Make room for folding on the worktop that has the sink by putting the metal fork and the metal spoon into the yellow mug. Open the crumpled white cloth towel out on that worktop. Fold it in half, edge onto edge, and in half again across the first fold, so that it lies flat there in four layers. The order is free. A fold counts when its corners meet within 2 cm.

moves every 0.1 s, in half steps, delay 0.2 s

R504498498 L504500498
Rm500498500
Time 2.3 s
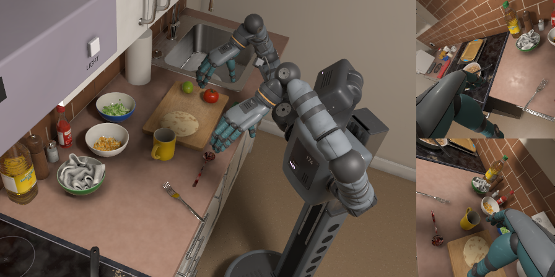C542 R531703545500600500409500459096t515488623i521606624m504606625r487607622l472604602e580703592 L538686457500600500591500542096t515512623i521394624m504394625r487393622l472396602e600665419

Ri498500500m500481499r500489501l500498501
Ri496500500m500456485r500458494l502476507
Ri495500500m502444462r502436467l506446496
Rm502457456r503448447l507438468
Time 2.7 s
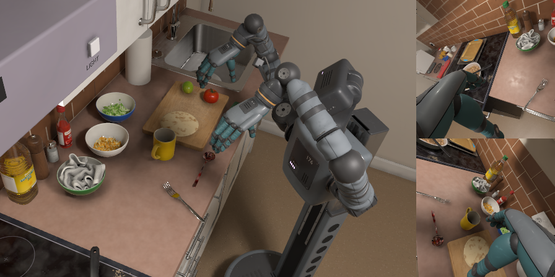C542 R531703545500600500409500459096t515488623i520606624m504595625r487600622l472603603e580703592 L538686457500600500591500541096t515512623i521394624m504394625r487393622l472396602e600665419

Ri498500500m502481467r502476454l504461454
Rr501496475l502487462
Rm500499493l500501484
Ri499499500m500500496r500500496l501500495
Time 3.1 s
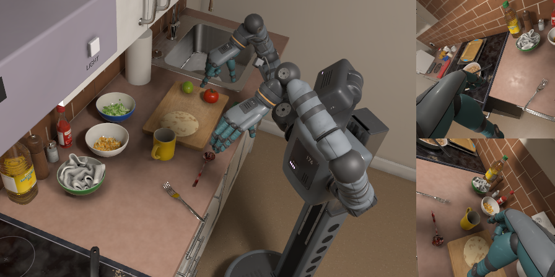C542 R531703545500600500409500459072t515488623i516604624m506544580r490540571l478538570e580703592 L538686457500600500591500541096t515512623i521394624m504394625r487393622l472396602e600665419

R502506495500492500500t500506501i499494501l501500497e496506500
R500516484500478500500t500511501i500489501e495514503
R498526476501466502500t500512501i500486499l500500499e492516502
R498532471501458502500t500511499i500487493e488522502
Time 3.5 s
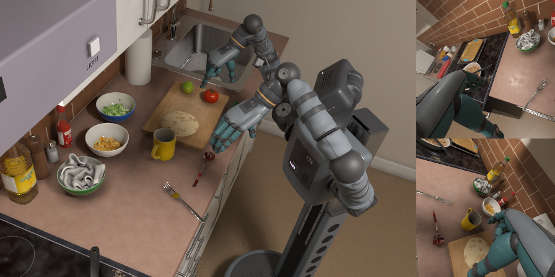C542 R531704544500600500411500454067t515491624i515601625m506544575r490540566l479539560e580703592 L538686457500600500591500542096t515512623i521394624m504394625r487393622l472396602e600665419

R498534467500454500500t500510494i500487486e474526498
R498534467500452500500t500512486i501488484
R496536468500452500500t500511484i501489489
R496534468500454500500t501510488i502490496
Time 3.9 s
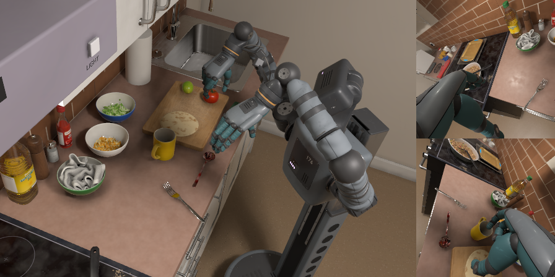C542 R530712537500600500431500428042t515506621i515582615m506544575r490540566l479539560e577708592 L538686457500600500591500542096t515512623i521394624m504394625r487393622l472396602e600665419

R498534467500454500500t501511494i501494499
R498534467500454500500t501510498i500495500
R496536468500452500500t500502499i500496499m500500499
R496536468500452500500t500505498i501490497m500500497r500500498l500500498
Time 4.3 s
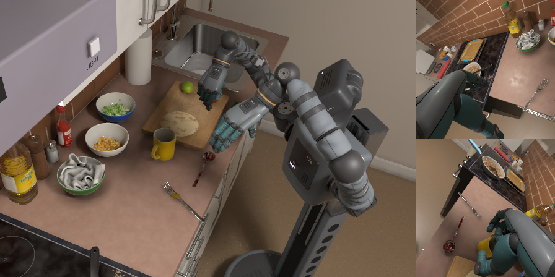C542 R529720530500600501461500408023t516520607i517571608m506544575r490540566l479539560e570713591 L538686457500600500591500541096t515512623i521394624m504394625r487393622l472396602e600665419

R496534468498454501500t500500499i500499500m500499500r500500501l501500500
R496534468500454500500t501502500m500500501r500500501
R499536469500454500500t500501501l500500501e450528470
R498536467500454500500e452526467
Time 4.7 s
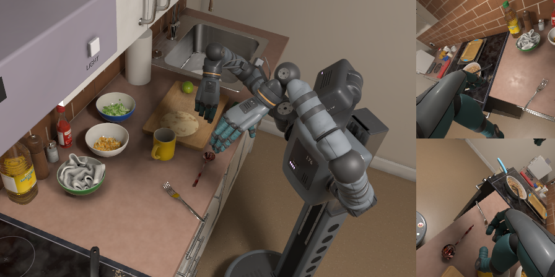C542 R527728523500600500497500400015t517524606i518565607m506543573r490540565l479539559e561717587 L538686457500600500591500542096t515512623i521394624m504394625r487393622l472396602e600665419

R496534468500452500500t500501500
R496534468500452500500
R498536467500454500500
R498536467501454502500
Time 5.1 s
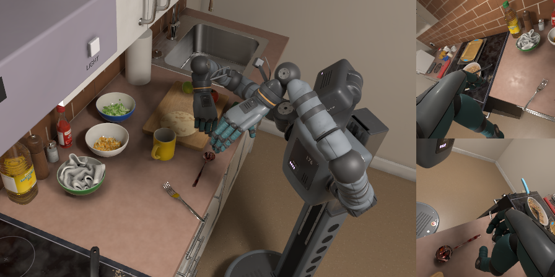C542 R526736516500600500533500406016t517526606i517568608m506544575r490540566l478539560e550724579 L538686457500600500591500542096t515512623i521394624m504394625r487393622l472396602e600665419

R496538468501454502500e466514457
R496540468500454500500e471500463
R496544468500452500500e473500462
R498550467498452501500e474502460
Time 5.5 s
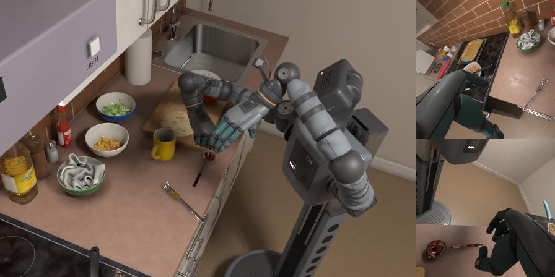C542 R524745509500600501565500424016t517526606i517568608m506544575r490540566l478539560e541729569 L538686457500600500591500542096t515512623i521394624m504394625r487393622l472396602e600665419

R498560467498456501500e478504464
R497570470500462500500e481508465
R497566474501468502500e486518465
R499554480499476503500e489518472
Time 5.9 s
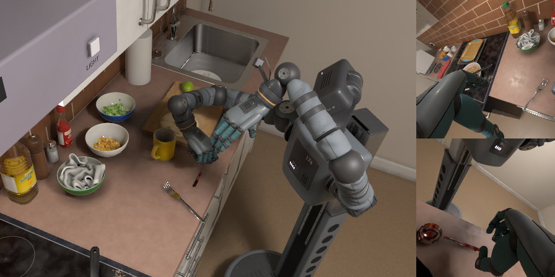C542 R523758502500600500587500451016t517526606i517568608m506544575r490540566l478539560e536730561 L538686457500600500591500542096t515512623i521394624m504394625r487393622l472396602e600665419

R501534490498486501500
R503510496
hold
hold
